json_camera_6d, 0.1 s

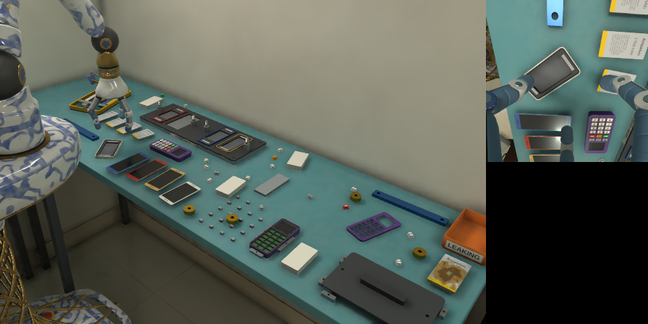R -385 -120 1420, -2 86 51, 92 -18 34, 89, tips 0 -53 147, 45 26 147, -45 26 147. Base. Camera 1516, 2 -86 -51
{"arm": {"position": [-0.385, -0.120, 1.420], "rotation": [-0.385, -0.482, 0.787, 0.923, -0.183, 0.340], "gripper": 0.089, "thumb": [0.000, -0.053, 0.147], "index": [0.045, 0.026, 0.147], "middle": [-0.045, 0.026, 0.147]}, "base": [0.000, 0.000, 0.000]}

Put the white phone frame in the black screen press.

{"arm": {"position": [-0.397, -0.087, 1.417], "rotation": [-0.089, -0.513, 0.854, 0.996, -0.024, 0.090], "gripper": 0.089, "thumb": [0.000, -0.052, 0.147], "index": [0.045, 0.026, 0.147], "middle": [-0.045, 0.026, 0.147]}, "base": [0.000, 0.000, 0.000]}
